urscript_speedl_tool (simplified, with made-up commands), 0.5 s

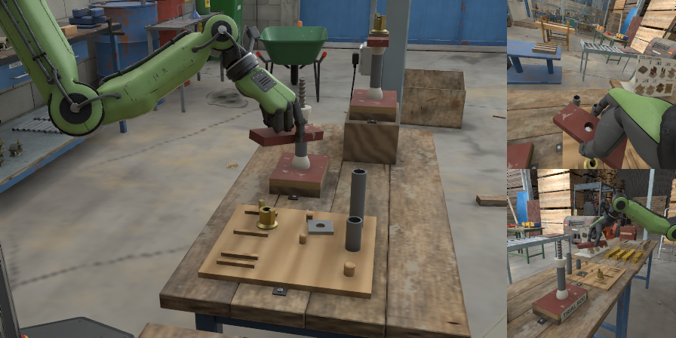R 57 337 1014, 19 94 29, 71 7 -70, 32, tips 15 15 124, 15 80 125, 6 45 63, -10 43 56. Base. Camera 530, -1 38 93, 100 1 0

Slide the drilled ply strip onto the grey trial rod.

speedl(in_tool([0.204, -0.106, -0.060, 0.20, -0.05, -0.55]), a=5)
rq_move(210)
set_thumb([0.000, 0.000, 0.000])
set_index([0.000, 0.000, 0.000])
set_middle([0.000, 0.000, 0.000])
set_ring([0.000, 0.000, 0.000])
set_base([0.000, 0.000, 0.000])
